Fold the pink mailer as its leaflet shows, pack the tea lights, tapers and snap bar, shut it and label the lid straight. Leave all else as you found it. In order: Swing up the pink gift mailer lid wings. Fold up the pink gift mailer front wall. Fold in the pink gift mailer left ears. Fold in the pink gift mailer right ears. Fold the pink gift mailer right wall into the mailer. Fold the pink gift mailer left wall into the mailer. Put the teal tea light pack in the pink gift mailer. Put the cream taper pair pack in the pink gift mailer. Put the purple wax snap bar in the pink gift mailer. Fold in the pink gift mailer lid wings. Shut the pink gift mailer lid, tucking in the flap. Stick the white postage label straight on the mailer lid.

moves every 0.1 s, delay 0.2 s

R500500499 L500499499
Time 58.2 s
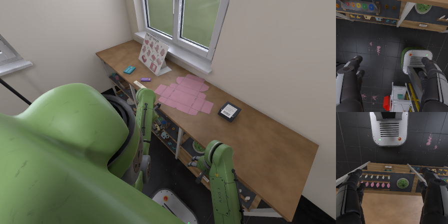C553 R544672287500600500425500566126t518426647i518574647m482574647r482426647e546624211 L476671354500600500575500433126t518574647i518426647m482426647r482574647e473624279 E542552

hold
R504500501501500498500
R509501503502500496500
R515502506503499494500
R521503509503499492500
R528503512504498489500e500501504
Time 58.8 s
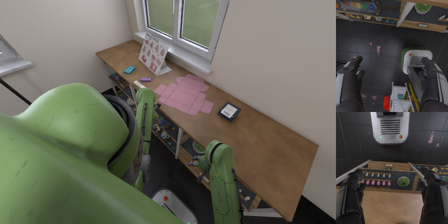C553 R547672288504600501425502566126t518426647i518574647m482574647r482426647e546625212 L476671354500600500575500433126t518574647i518426647m482426647r482574647e473624279 E542552

R534502515505498486500e500500504
R539501518506497484500e501500505
R545499520507497481500e501502505
R549496522507496479500e501503506
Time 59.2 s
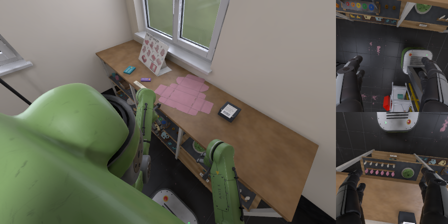C553 R560674294520598507424511565126t518426647i518574647m482574647r482426647e547625213 L476671354500600500575500433126t518574647i518426647m482426647r482574647e473624279 E542552

R552492524507494477500e501503506
R554487526507493475500e502502507
R555482528507492473500e502502507
R554476530507490471500e502503508
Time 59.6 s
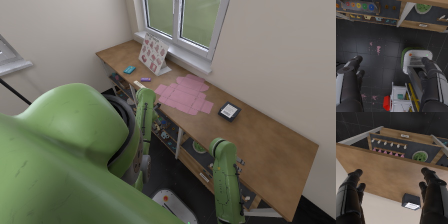C553 R581671304546587518425527561126t518426647i518574647m482574647r482426647e547626216 L476671354500600500575500433126t518574647i518426647m482426647r482574647e473624279 E542552

R551472531506488470500e503504508
R546468533505486469500e503504508 Le500500500
R541465536504484469500e504504509 Le500498500
R534464538502482468500
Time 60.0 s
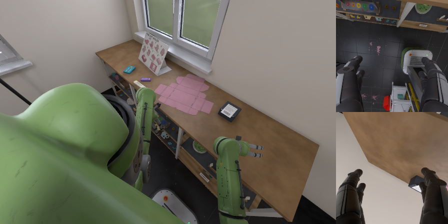C553 R604660318572561532433551553126t518426647i518574647m482574647r482426647e548626220 L475670354500600500575500433126t518574647i518426647m482426647r482574647e473623279 E542552

R525465539501480468500e506502510
R516469541499478469500e506500510
R507473542497476470500e507502511 Le500499500
R499481542494475471500e508504511 Le500499500
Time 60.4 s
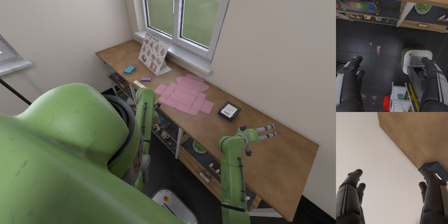C553 R617645335581526553449577538126t518426647i518574647m482574647r482426647e550627225 L475671354500600500575500433126t518574647i518426647m482426647r482574647e473623279 E542552

R491489541492473472500e509502511
R484500539490472474500
R479510535487471476500
R477515531485471477500
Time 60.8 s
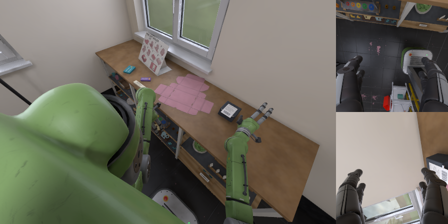C553 R616637353563504578475595516126t518426647i518574647m482574647r482426647e554627230 L475670354500600500575500434126t518574647i518426647m482426647r482574647e473622279 E542552

R476517527484470477500
R477520522482471478500
R480524514481472479500
R485524508480473479500
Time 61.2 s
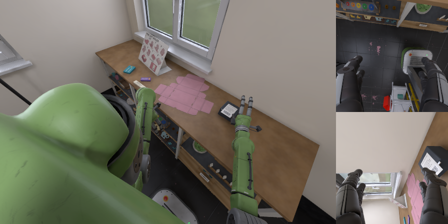C553 R605644367529507595507599491126t518426647i518574647m482574647r482426647e558626236 L475670354500600500575500433126t518574647i518426647m482426647r482574647e473622279 E542552

R492524501479474479500
R499523494478475480500
R504526486477478482500
R509525480476480484500
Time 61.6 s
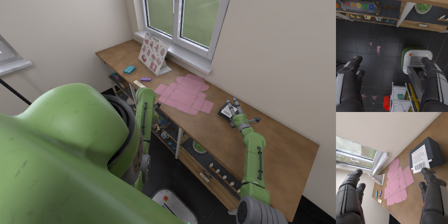C553 R599655370499530595542586473126t518426647i518574647m482574647r482426647e565618243 L475670354500600500575500433126t518574647i518426647m482426647r482574647e473622278 E542552

R514523475476482484500
R519518471477483485500
R522515468478485487500
R525512467479487488500
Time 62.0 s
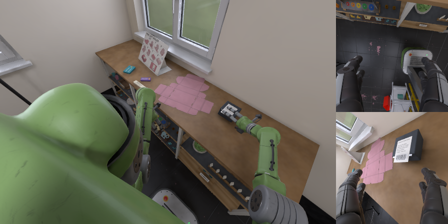C553 R603666361486561578569562464126t518426647i518574647m482574647r482426647e572609248 L475670354500600500575500433126t518574647i518426647m482426647r482574647e473622278 E542552

R525509466480489489500
R524505467481491491500
R522503468483492492500
R520501471485494493500
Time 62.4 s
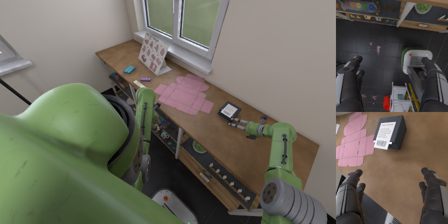C553 R613672347486583555584539463126t518426647i518574647m482574647r482426647e578602251 L475670354500600500575500433126t518574647i518426647m482426647r482574647e473622278 E542552

R517499475487495495500
R514498479490496496500
R511498484492497497500
R506499489495498498500
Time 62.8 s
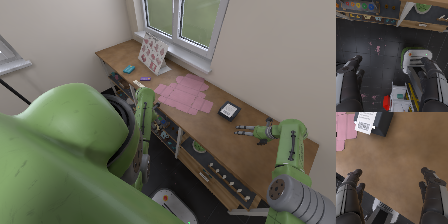C553 R621672336489593536590524465126t518426647i518574647m482574647r482426647e582599253 L475670354500600500575500433126t518574647i518426647m482426647r482574647e473622278 E542552

R503499494497499499500
hold
hold
hold
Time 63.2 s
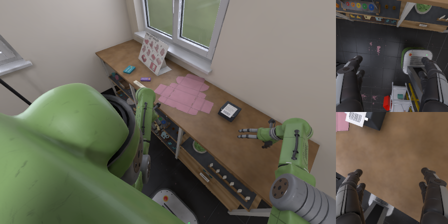C553 R624672332491595530592520466126t518426647i518574647m482574647r482426647e583598253 L475670354500600500575500433126t518574647i518426647m482426647r482574647e472622278 E542552

hold
hold
R499498498
hold
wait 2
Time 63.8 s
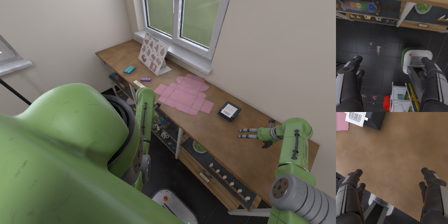C553 R624672331491595529592520466126t518426647i518574647m482574647r482426647e583598253 L475670354500600500575500433126t518574647i518426647m482426647r482574647e472622278 E542552

Rt500502500i500498500m500498500r500502500 L512500502501517500500t500498500i500502500m500502500r500498500
Rt500508500i500492500m500492500r500508500 L525501506502535500500t500492500i500508500m500508500r500492500
Rt500512500i500488500m500488500r500512500 L531502508502543500500t500488500i500512500m500512500r500488500
Rt500511500i500489500m500489500r500511500 L531502508502543500500t500489500i500511500m500511500r500489500
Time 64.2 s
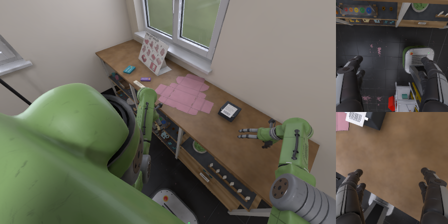C553 R624672332491595529592520465126t518428647i518572647m482572647r482428647e583598253 L479670355500600501563501423126t518572647i518428647m482428647r482572647e473623279 E542552

Rt500508500i500489500m500489500r500511500 L531502508503544500500t500492500i500511500m500511500r500489500
Rt500505500i500489500m500489500r500511500e501500502 L531501508503544500500t500495500i500511500m500511500r500489500e506511512
Rt500505500i500489500m500489500r500511500 L530501508503543501500t500495500i500511500m500511500r500489500
Rt500506500i500489500m500489500r500511500 L530501508503543501500t500494500i500511500m500511500r500489500
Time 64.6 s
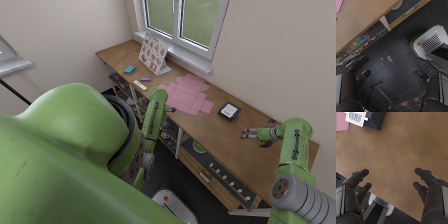C553 R624672331491595529592520465099t518442647i518557647m482557647r482443647e583598253 L491671359500600504505504400100t518559647i518443647m482443647r482557647e474626282 E542552

Rt500507500i500489500m500489500r500511500 L531501508503543502500t500493500i500511500m500511500r500489500
Rt500508500i500489500m500489500r500511500 L531501508503543502500t500492500i500511500m500511500r500489500
Rt500509500i500489500m500489500r500511500 L530501508503543502500t500492500i500512500m500512500r500488500
Rt500509500i500488500m500488500r500512500 L530501508503544502500t500491500i500512500m500512500r500488500
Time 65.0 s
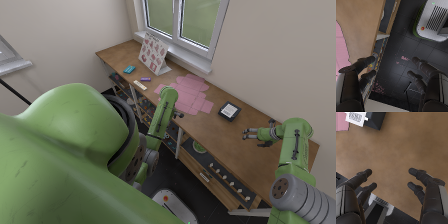C553 R624672331491595529592520465078t518449647i518543647m482543647r482457647e583598253 L504672363501600507446506416078t518551647i518456647m482456647r482544647e478629287 E542552

Rt500509500i500495500m500495500r500505500 L530501508503544502500t500491500i500512500m500512500r500488500
Rt500509500i500495500m500495500r500505500 L531501508503543502500t500491500i500505500m500505500r500495500
Rt500507499i500498499m500498499r500502499e501500502 L531501508503543502500t500488500i500506500m500506500r500494500e514506514
Rt500506498i500487497m500487497r500513497 L531501508504543503500t500488500
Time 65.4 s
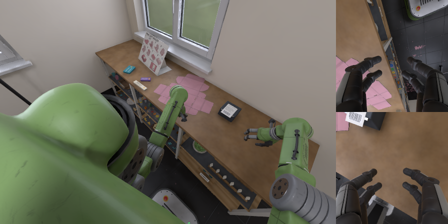C553 R624672331491595529592520465056t518461647i518533647m482533647r482467647e583598253 L517673367503600510407506464053t518539647i518470647m482470647r482530647e482631293 E542552

Rt500502500i500499500m500499500r500501500 L530501508505543503500t500497499i500507498m500507498r500493498
Rt500503500i500497500m500497500r500503500 L528501507504540503500t500490496i500519494m500519494r500481494
Rt500503501i500505501m500505501r500495501 L518500504503526502500t500497499i500502499m500502499r500498499
L506499500501511501500t500490499i500509498m500509498r500491498
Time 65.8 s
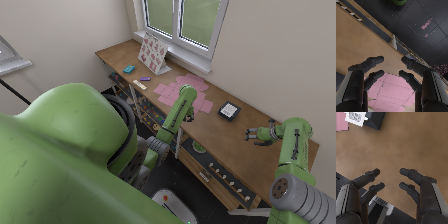C553 R624672331491595529592520465043t518467646i518526646m482526646r482474646e583598253 L530674370505599512403502525036t518529646i518477646m482477646r482523646e488632298 E542552

Lt500501502i500491503m500491503r500510503
L499499499
hold
Lr500503501
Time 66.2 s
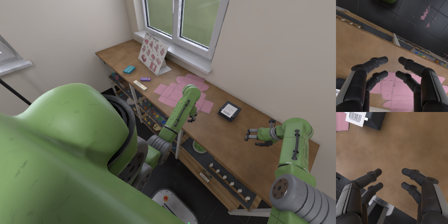C553 R624672331491595529592520465043t518470647i518530646m482530646r482470646e583598253 L533674371505599513408500540025t518522646i518481645m482481645r482519645e490632300 E542552

Li500498500m500498500 B501503500
B503510499
B506517498
B509524497
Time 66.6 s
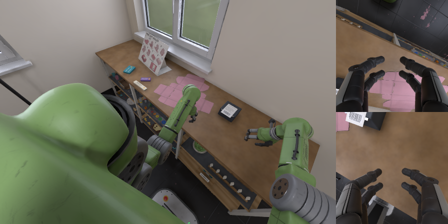C553 R624672332491595530592520466043t518470647i518530646m482530646r482470646e583598253 L533674372505599513408500540033t518525647i518475646m482475646r482525647e490632300 E542552

B512531497
B514538497
B515544496
B517549495
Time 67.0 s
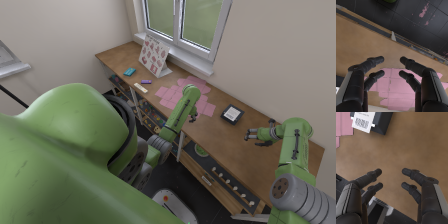C553 R624672332490595530592520466043t518470647i518530646m482530646r482470646e583598252 L533674372505599513408500540034t518525647i518475646m482475646r482525647e491632299 E542552

R498499499 B519553494
B521557494
B522561494
B523564494
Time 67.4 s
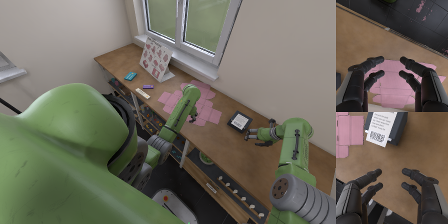C553 R624672332491595530592520466043t518470647i518530646m482530646r482470646e584598251 L533674372505599513408500540034t518525647i518475646m482475646r482525647e491632298 E542552

B524565493
B524566493
B524567493
B524567494
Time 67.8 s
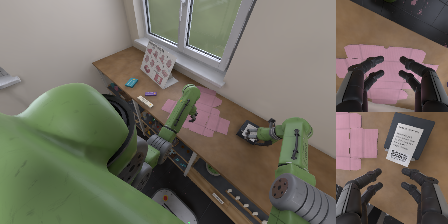C553 R624672331491595529592520465043t518470647i518530646m482530646r482470646e585598250 L533674371505599513408500540034t518525647i518475646m482475646r482525647e492632297 E542552

B524566494
B523564494
B522561493
B520557494
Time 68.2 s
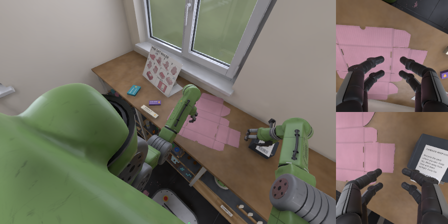C553 R624672331491595529592520465043t518470647i518530646m482530646r482470646e585598250 L533674371505599513408500540034t518525647i518475646m482475646r482525647e492632297 E542552

B519553495
L500498497501500500500 B517548495
B516542495
B513536496
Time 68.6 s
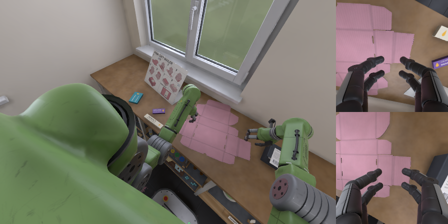C553 R624672331491595529592520465043t518470647i518530646m482530646r482470646e584598250 L533674371506599513408500540034t518525647i518475646m482475646r482525647e492632297 E542552

B511530497
B508524498
L501498497 B506517499
B503509499
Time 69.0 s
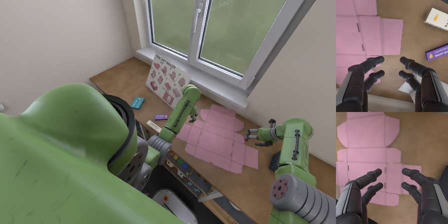C553 R624672331491595529592520465043t518470647i518530646m482530646r482470646e584598250 L533674371506599513408500540034t518525647i518475646m482475646r482525647e491632297 E542552

hold
hold
hold
hold
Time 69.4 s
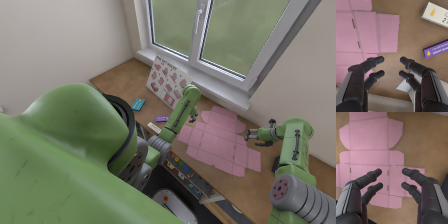C553 R624672331491595529592520465043t518470647i518530646m482530646r482470646e583598252 L534674371506599513408500540034t518525647i518475646m482475646r482525647e491632299 E542552

hold
hold
E493500
E471502
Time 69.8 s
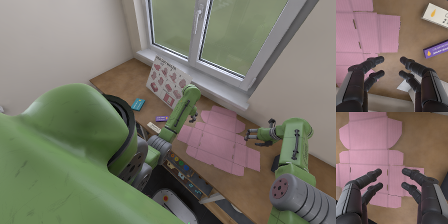C553 R624672331491595529592520466043t518470647i518530646m482530646r482470646e583598253 L533674371505599513408500540034t518525647i518475646m482475646r482525647e490632300 E542552

E438504
E404506
E382507
E377507
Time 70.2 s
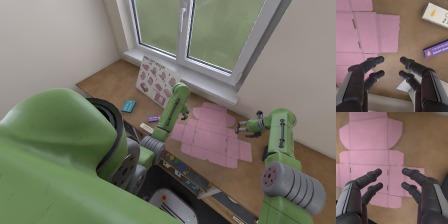C553 R608672348487595528596520479043t518470647i518530646m482530646r482470646e579597264 L513674374504599514404500527034t518525647i518475646m482475646r482525647e480632297 E534553

E392506
E424504
hold
hold
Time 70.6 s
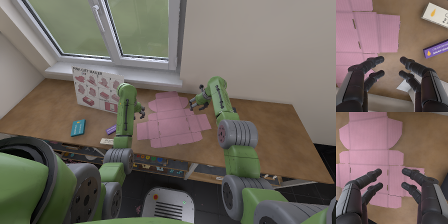C555 R541671384475595518595520526043t518470647i518530646m482530646r482470646e554597296 L444673363497599514402500479034t518525647i518475646m482475646r482525647e451632280 E506554

hold
hold
hold
hold
R500502500501500500500 L500502501
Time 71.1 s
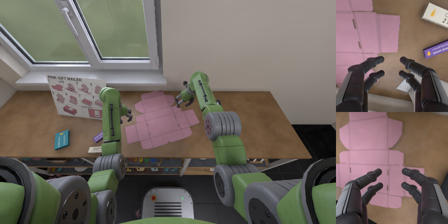C555 R526671387473595516592520535043t518470647i518530646m482530646r482470646e547597301 L431673357495599513405500469034t518525647i518475646m482475646r482525647e447631275 E500554

R499516510506500502500e501521500 L499516512e500499503
R498531520512500503500 L497533523
R498541525515501504500 L496542530
R498538526516501504500 L496539530500500499500
R499526516511501502500 L497525518
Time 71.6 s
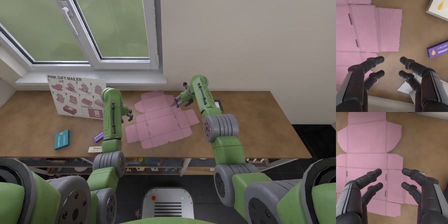C555 R525677392471593523591519537043t518470647i518530646m482530646r482470646e547603302 L431679363496599513405500469034t518525647i518475646m482475646r482525647e446630279 E500554

L499509506
Re500508497 Le500499501
hold
hold
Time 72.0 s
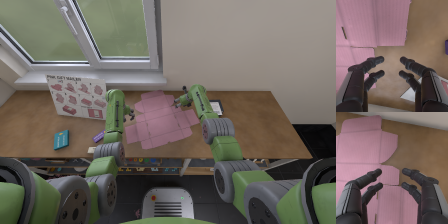C555 R524688399469588536591517538043t518470647i518530646m482530646r482470646e548609301 L430690370497599512405500469034t518525647i518475646m482475646r482525647e445629285 E500554

hold
L500500500
hold
R500499499
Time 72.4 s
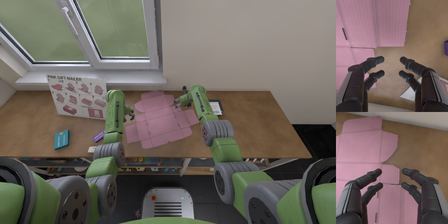C555 R524687400469588537591516538043t518470647i518530646m482530646r482470646e548611302 L430690371496599513405501469034t518525647i518475646m482475646r482525647e445629286 E500554

hold
R500499499
hold
hold
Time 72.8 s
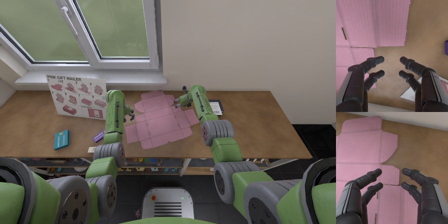C555 R524688399469588537591516538043t518470647i518530646m482530646r482470646e548611302 L430690370496599513405501469034t518525647i518475646m482475646r482525647e445629285 E500554

hold
R500507498 L500508500
R500515498 L500516499
R500521498 L500521499
